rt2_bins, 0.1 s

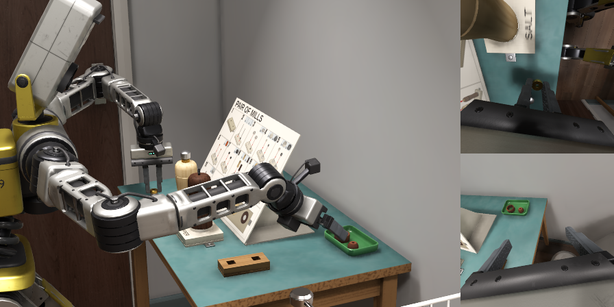R 557 -434 152, 69 29 -66, 39 -92 0, 110. L 343 147 67, 0 0 -100, -98 19 -1, 20. Base. Camera -79 -1690 773, 32 90 -31, 94 -34 -2

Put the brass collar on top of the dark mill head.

0 128 128 128 128 128 128 0 126 115 142 128 128 142 233 128 128 128
